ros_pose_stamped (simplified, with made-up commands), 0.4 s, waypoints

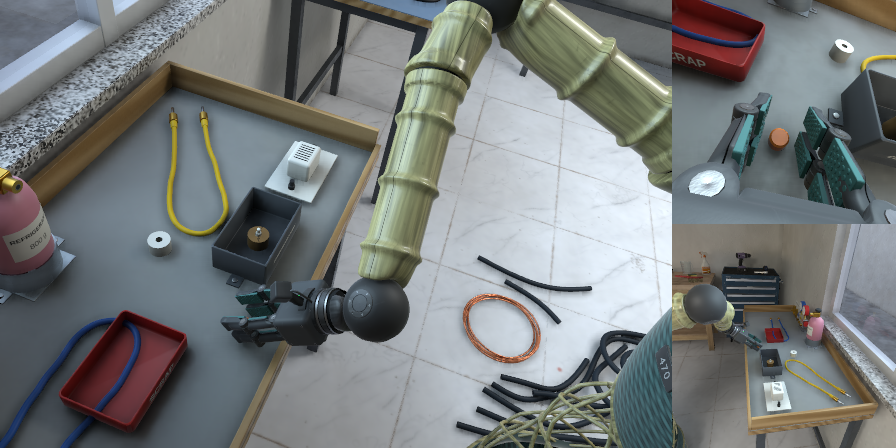R 790 -18 33, 79 -15 -60, -18 -98 0, 38. Camera 681 420 750, 0 -68 -73, -98 -15 14
pose: {position: {x: 0.7896, y: -0.0180, z: 0.0329}, orientation: {x: 0.891, y: -0.080, z: 0.445, w: 0.042}}
gripper: {position: 0.0380}

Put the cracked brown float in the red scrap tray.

pose: {position: {x: 0.7898, y: -0.0184, z: 0.0568}, orientation: {x: 0.891, y: -0.083, z: 0.444, w: 0.043}}
